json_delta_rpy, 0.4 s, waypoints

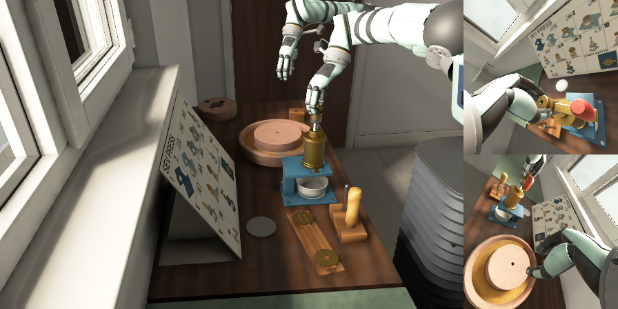R 552 -291 251, 0 0 -100, 57 82 0, 35, tips 13 16 105, 17 63 106, 3 63 105. L 526 1 260, 1 0 -100, -68 -73 -1, 19, tips 12 -23 104, 18 -55 105, 4 -54 104. Base. Camera 746 856 661, 0 -86 -52, -100 3 -5

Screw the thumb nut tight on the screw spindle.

{"right": {"position": {"x": 1.1, "y": -0.3, "z": -0.4}, "thumb": {"thumb_x": 0.2, "thumb_y": -0.3, "thumb_z": -0.4}, "index": {"index_x": 0.0, "index_y": 0.8, "index_z": -0.4}, "middle": {"middle_x": 0.0, "middle_y": 0.4, "middle_z": -0.3}}, "left": {"position": {"x": 0.3, "y": -0.4, "z": 4.9}, "rotation": {"roll": -0.1, "pitch": 0.7, "yaw": -15.0}, "grip": 0.07, "thumb": {"thumb_x": 3.0, "thumb_y": -8.0, "thumb_z": -2.0}, "index": {"index_x": -1.0, "index_y": 5.0, "index_z": -1.0}, "middle": {"middle_x": -0.2, "middle_y": -0.1, "middle_z": -0.2}}, "base": {"forward": 0.1, "left": 0.0, "turn_left": 0.0}}
